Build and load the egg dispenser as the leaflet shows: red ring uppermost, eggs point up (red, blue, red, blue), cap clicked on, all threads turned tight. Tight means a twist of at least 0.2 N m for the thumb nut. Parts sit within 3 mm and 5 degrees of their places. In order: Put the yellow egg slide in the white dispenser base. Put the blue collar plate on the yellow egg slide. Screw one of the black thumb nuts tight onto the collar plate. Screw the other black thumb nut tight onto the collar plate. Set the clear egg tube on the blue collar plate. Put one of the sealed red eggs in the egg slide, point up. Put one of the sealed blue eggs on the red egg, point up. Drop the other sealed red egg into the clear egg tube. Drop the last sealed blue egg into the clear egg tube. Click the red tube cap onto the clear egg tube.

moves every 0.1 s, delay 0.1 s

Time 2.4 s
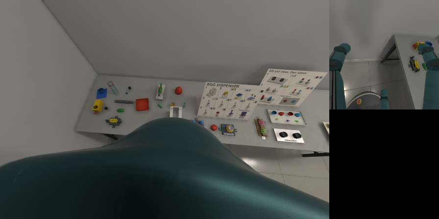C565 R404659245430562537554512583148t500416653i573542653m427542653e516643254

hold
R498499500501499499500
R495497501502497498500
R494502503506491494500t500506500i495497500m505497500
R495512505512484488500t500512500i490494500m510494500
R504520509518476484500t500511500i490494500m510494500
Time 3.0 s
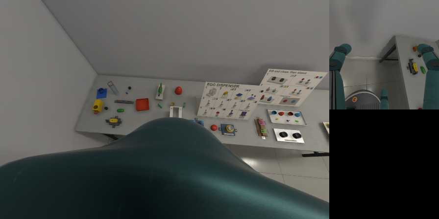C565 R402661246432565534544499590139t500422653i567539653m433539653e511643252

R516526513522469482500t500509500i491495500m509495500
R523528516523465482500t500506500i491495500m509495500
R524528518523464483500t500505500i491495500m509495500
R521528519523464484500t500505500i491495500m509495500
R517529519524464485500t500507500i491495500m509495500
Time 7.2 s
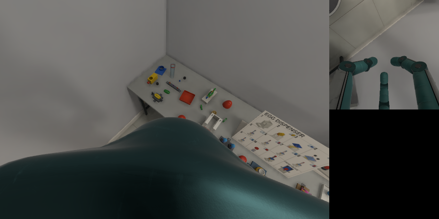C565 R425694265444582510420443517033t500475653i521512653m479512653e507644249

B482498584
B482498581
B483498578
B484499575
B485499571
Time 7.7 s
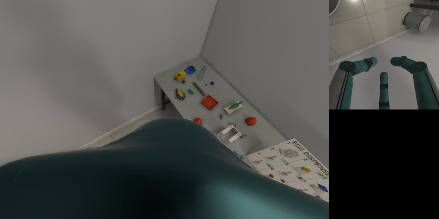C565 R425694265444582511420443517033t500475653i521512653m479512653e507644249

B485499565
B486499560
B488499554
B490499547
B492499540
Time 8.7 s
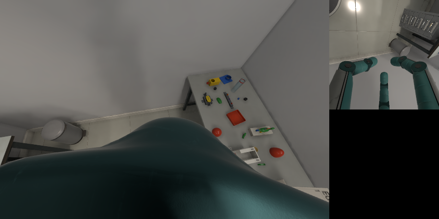C565 R425694265444582510420443517033t500475653i521512653m479512653e508644250

R500500501 B509499492
B518499484
B526499478
B534499473
B541499467
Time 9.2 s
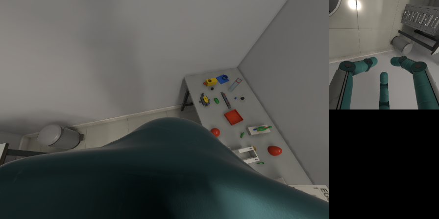C564 R425694265444582511420443517033t500475653i521512653m479512653e509644252

B548498459
B553498451
R501500502 B559497446
B564497441
B568496437
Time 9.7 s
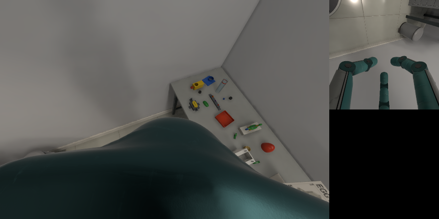C564 R425694266444582511420443517033t500475653i521512653m479512653e509644254

B570496435
B572496433
B573495432
B573495430
B572495433
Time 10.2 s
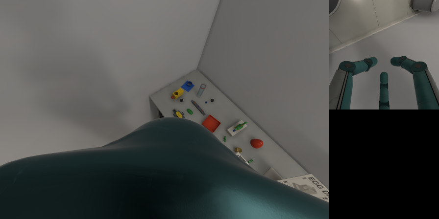C565 R425694265444582510420443517033t500475653i521512653m479512653e510644253

B570495435
B567496438
B564496442
B559497447
B552497452
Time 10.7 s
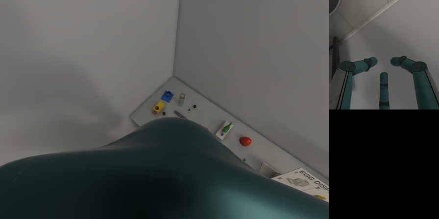C565 R425694265444582510420443517033t500475653i521512653m479512653e509644252

B546498458
B539498465
B532499473
B525499480
B517499488
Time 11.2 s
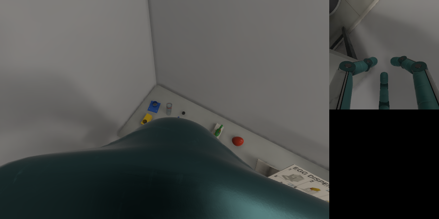C565 R425694265443582510420443517033t500475653i521512653m479512653e508644249

R499500498 B508499494
hold
R499499497
hold
hold
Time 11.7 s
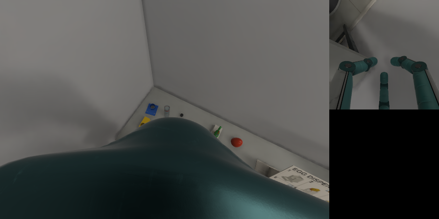C564 R425694265444582510420443517033t500475653i521512653m479512653e508644250

hold
hold
hold
R500500499
hold
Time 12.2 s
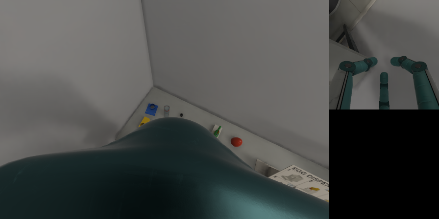C565 R425694265443582510420443517033t500475653i521512653m479512653e508644250

hold
R503497505501499500500 B500500500
R507494512502496499500
R514494522507487496500
R520497531512478493500
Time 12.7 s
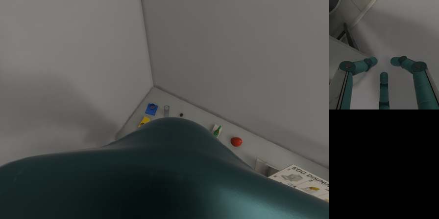C565 R427693268444582510419443512033t500475653i521512653m479512653e509644249

R524503539515472487500
R526507543516469482500
R526505545515467479500
R526501545512467477500
R526499546509466477500
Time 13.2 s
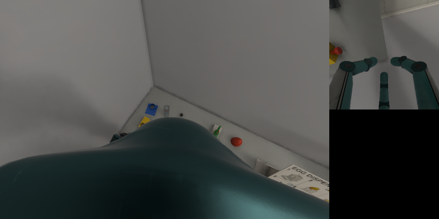C565 R440694289464593505416470454033t500475653i521512653m479512653e504644250

R526499547506465478500
R525502544504467481500
R522506538502471483500
R516508526501480488500
R508508515501489493500
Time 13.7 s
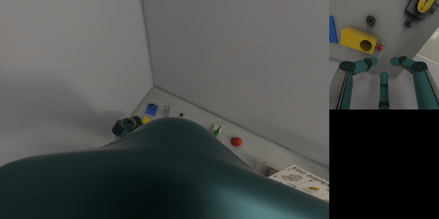C565 R453695309494600500447497415033t500475653i521512653m479512653e499644254

R503505506
hold
hold
R500500500500500500500
hold
R500501500
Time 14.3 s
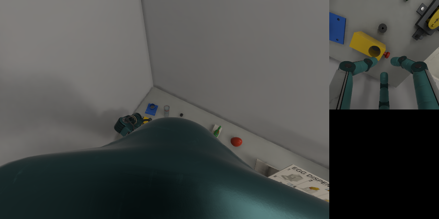C565 R455697313500600500455500411033t500475653i521512653m479512653e498644255

R500505501
R499510502
R499518503
R499523503
R500524502
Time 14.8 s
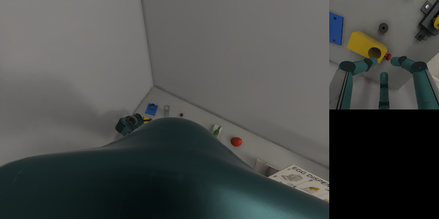C565 R455703314500600500455500411033t500475653i521512653m479512653e497644255

R500522501
R500519501
R500516500t500503500i497499500m503499500
R500512500t500509500i493496500m507496500
R499508500t500513500i489494500m511494500
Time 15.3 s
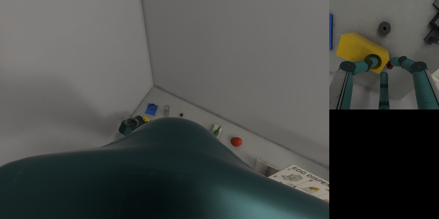C565 R455714314500600500455500411027t500478653i519511653m481511653e496643256

Rt500504498i495497498m505497498
Rt500511495i485491492m515491492
Rt500518490i478487485m522487485
Rt500523487i474485481m525485481
Rt500524485i479488484m521488484
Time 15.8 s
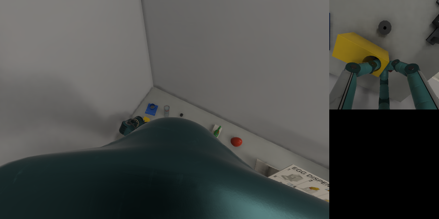C565 R455715314500600500455500411003t500485652i506504648m494504648e496643257

Rt500526484i481488485m519488485
Rt500525485i481488485
Ri481488485m519488485
Ri482488485m518488485
Ri482487486m518487486
R501500500i482487486m518487486
Rt500524486i479488483m521488483
R501500499
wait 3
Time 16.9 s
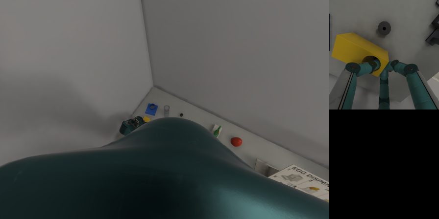C565 R455715314500600500455500411003t500485652i506503648m494503648e496643256

R500497500
R501491501500501500500
R504479503500504501500
R511468505502511501500
R524462509506525503500
R536462511510538505500
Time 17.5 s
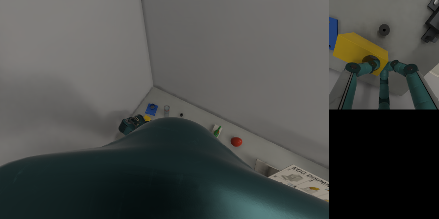C565 R458705316499600502445501416002t500484652i506503648m494503648e499644255

R545467511512544507500
R548473510514545508500
R550478508515545509500
R550481506515544509500
R550483505515544511500
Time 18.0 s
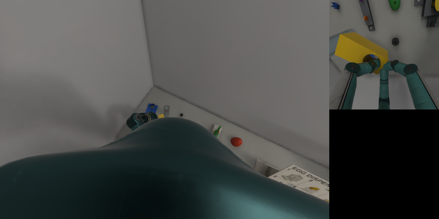C565 R482690322495596529402501480002t500484652i506503648m495503648e505644247

R551485505515544512500
R551488503514544513500
R551490502514544514500
R551491500514544514500
R551493498514544515500
